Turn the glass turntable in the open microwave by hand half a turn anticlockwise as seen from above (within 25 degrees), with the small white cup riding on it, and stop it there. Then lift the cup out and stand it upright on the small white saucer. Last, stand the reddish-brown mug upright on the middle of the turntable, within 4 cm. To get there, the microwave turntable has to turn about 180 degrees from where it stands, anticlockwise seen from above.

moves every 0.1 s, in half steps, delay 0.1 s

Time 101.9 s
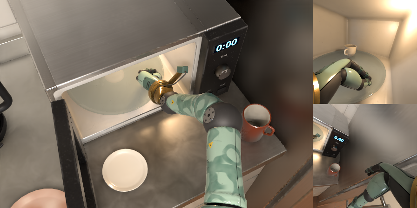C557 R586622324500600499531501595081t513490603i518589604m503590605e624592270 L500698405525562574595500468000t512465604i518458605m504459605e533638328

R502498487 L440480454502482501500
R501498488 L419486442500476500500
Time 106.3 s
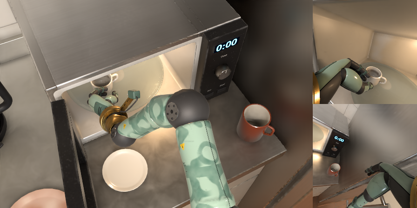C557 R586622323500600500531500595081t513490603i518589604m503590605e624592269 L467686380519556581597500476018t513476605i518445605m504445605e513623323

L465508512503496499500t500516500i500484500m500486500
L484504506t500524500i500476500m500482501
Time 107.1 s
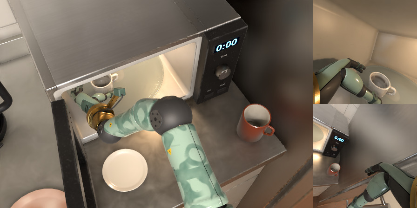C557 R586622323500600500531500595081t513490603i518589604m503590605e624592269 L462688383518555582598500478080t513507604i518414605m503415605e509627323

L508514530
L509514533t500496500i500502500m500504500
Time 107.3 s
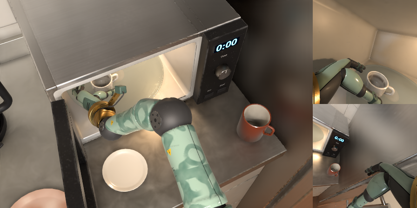C557 R586622323500600500531500595081t513490603i518589604m503590605e624592269 L462690387518555582598500478080t513507604i518414605m503414605e509629324

L511512527i500503500
L509508518t500493500i500506500m500507500
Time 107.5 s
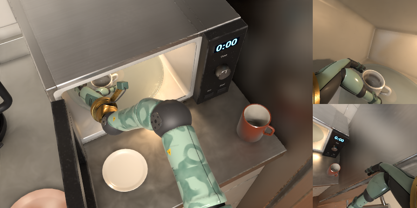C557 R586622323500600500531500595081t513490603i518589604m503590605e625592269 L463692390518555582598500478074t513504605i518417606m503417605e510632325

L506504509t500489500i500511500m500512500
L503502502t500489500i500511500m500512500
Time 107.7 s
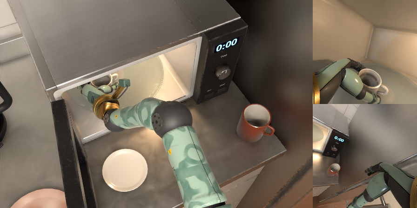C557 R586622323500600500531500595081t513490603i518589604m503590605e625592269 L464692392518555582598500478068t513501605i518420606m504420605e510633325

Lt500489500i500510500m500512500
Lt500496500i500508500m500505500
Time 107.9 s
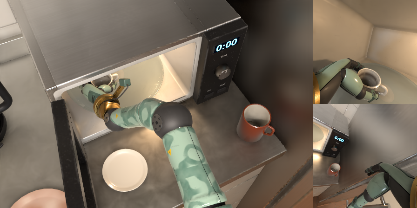C557 R586622323500600500531500595081t513490603i518589604m503590605e625592269 L464693392518555582598500478052t513493605i518428606m504430605e510634325

Lt499500500i500499500m500500499
Lt500495500i500500499m500500499
Lt500489500i500502500m500502500
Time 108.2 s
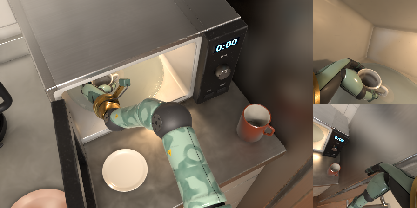C557 R586622323500600500531500595081t513490603i518589604m503590605e625592269 L464693392518555582598500478053t513494605i518428606m503430605e510634325

Lt501488499i500505500m500503500
Li499506500m500504500
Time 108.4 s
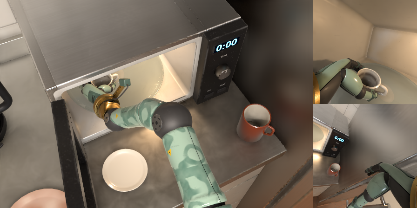C557 R586622323500600500531500595081t513490603i518589604m503590605e625592269 L464693393518555582598500478050t513491605i518428605m503429605e510634325

Li499508499m500506499
L502496494
